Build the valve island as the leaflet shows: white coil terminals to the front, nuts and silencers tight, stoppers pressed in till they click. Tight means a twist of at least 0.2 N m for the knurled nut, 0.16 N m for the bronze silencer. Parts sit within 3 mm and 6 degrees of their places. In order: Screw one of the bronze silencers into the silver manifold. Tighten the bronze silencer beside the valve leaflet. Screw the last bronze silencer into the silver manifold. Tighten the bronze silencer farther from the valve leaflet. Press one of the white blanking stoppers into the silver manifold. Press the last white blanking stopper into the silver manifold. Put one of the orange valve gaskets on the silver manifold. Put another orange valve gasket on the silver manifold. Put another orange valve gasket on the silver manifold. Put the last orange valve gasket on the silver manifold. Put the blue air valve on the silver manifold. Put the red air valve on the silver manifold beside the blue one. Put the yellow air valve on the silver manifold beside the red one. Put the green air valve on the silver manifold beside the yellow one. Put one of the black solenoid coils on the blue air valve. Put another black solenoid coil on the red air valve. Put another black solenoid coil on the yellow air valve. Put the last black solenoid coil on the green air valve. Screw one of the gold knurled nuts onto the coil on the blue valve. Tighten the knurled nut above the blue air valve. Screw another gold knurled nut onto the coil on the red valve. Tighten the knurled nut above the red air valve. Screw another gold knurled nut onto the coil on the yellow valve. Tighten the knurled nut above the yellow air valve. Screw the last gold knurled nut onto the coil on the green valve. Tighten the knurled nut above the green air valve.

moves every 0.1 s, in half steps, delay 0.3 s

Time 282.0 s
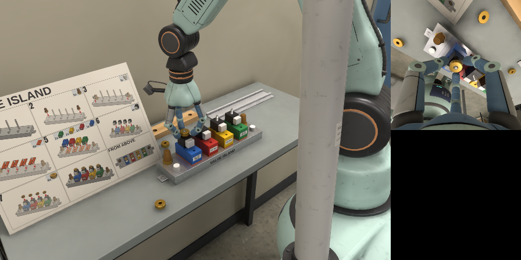C533 R487617436500600500550500587034t500475647i522512647m478513646e540492405

R500500500500390500500
R500500500500406500500
R500500500500428500500t500505500i495498500m504498500
R500500500500458500500
R500500500500484500500t500505500i495497500m504498500
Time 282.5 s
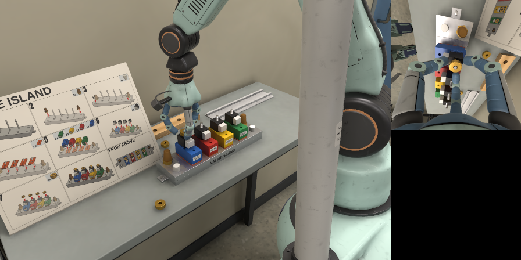C533 R487617436500600500450500586034t500475647i522512647m478513646e540492405

Rt500505500i495497500m504497500
Rt500500499i495497500m504497500
Rt500499500i495497500m504497500
Rt500505498i496497497m504498498
R500500500500504500500t500511496i490495494m510495494
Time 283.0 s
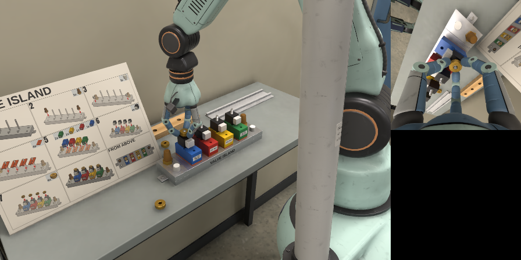C533 R488617436500600500428500570023t500480647i516509647m483510647e540492405

R500500500500528500500t500516494i484492491m515492491
R500500500500558500500i484491491m516491491
R499500502500584500500
R499498502498604499500t500511495i485493492m513490493
R500498500498612499500t500513494i483493491m514489492
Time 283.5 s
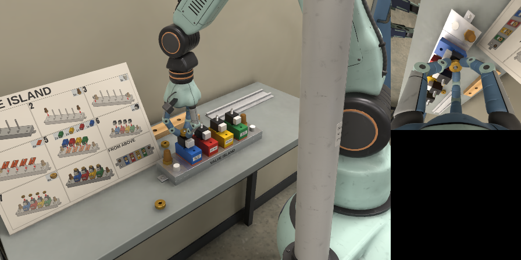C533 R488617436500600500446500584019t500482646i515507646m485510646e540492405

R500500500500614500500
R500500500500614500500m514488491
R500500500500612500500
R500500500500612500500
R500498500500610500500
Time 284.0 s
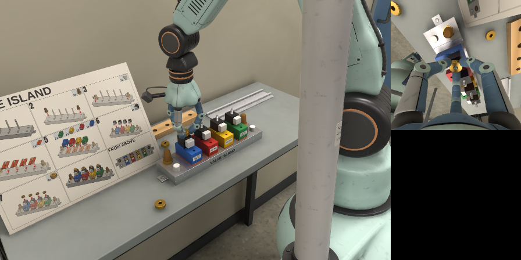C533 R487617436500600500545501589019t500482646i515508646m485510646e540492405

R500500500501612498500
R498500499501612498500
R498500499500596500500i483494491
R498500499500574500500t500509496i486495494m510490494
R498498499500544500500t500503499i495499498m503496498
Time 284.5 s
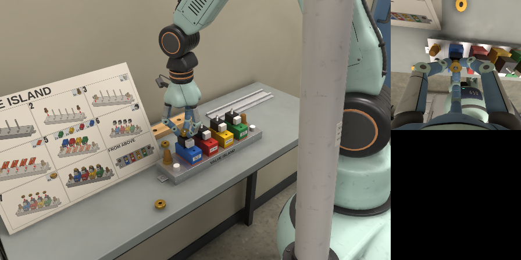C533 R488617436500600500600500505019t500483646i515507646m485511646e540492405

R498500499500516500500t500498500i500501500m498499500
Rt500496500i502503500m496500500
Rt500494500i503504500m495500500
Rt500494500i505506499m494501500
Ri504505499
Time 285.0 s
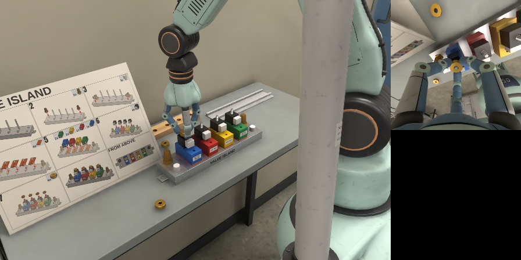C533 R487617436500600500595500469023t500481646i518507647m484512646e540492405

R501500498500496500500i502503500m498500500
R501500498500476500500i500501500
R502500496500452500500
R502500496500428500500
R500500500500412500500
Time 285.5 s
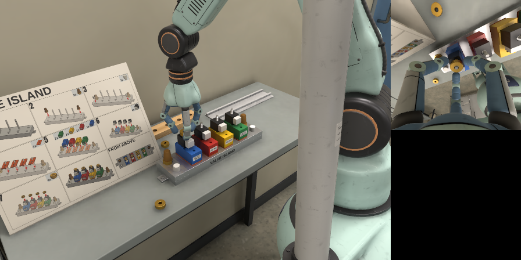C533 R487617436500600500597500477034t500475646i522513646m478513646e540492405

R500500500500404500500
R502500501500404500500
R502500501500404500500
R500500500500406500500
R500500500500420500500
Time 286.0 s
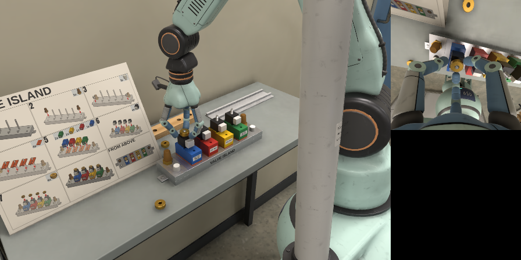C533 R488617435500600500584500555034t500475646i522513646m478513646e540492405

R500500500500438500500t500504500i497498500m504497500
R500500500500464500500
R500500500500486500500t500504500i497498500m504497500
Rt500504500i497498500m504498500
Rt500504500i497498500m504498500
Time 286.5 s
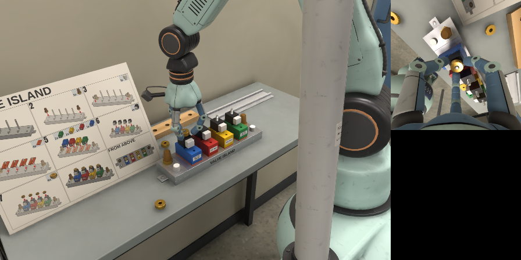C533 R488617435500600500533500595029t500478646i520512646m481511647e540492405

Rt500504500i501500500m501500500
Rt500504500i501500500m500500499
Rt500503499i495497498m506497498
Rt500509495i485491493m516491492
R499500502500506500500t500511494i484491492m517490491
R500500500500516500500t500512493i482490490m519489489
R498500499499528502500t500514493i481490490m520488488
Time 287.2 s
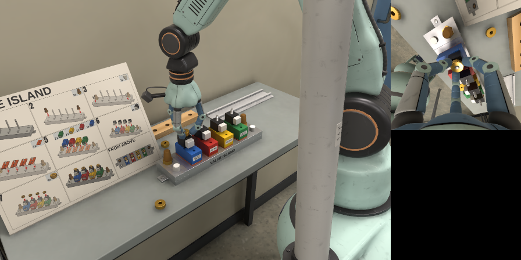C533 R488617435500600500532500595022t500484646i518511646m484510647e540492405

R498500499499542502500
R498500499500550500500t500514493i479490488m520486487
R497500501500548500500t500517491i475490486m522484485
R497500501500544500500t500518490i472490484m522482484
R497498501500556500500i471491484
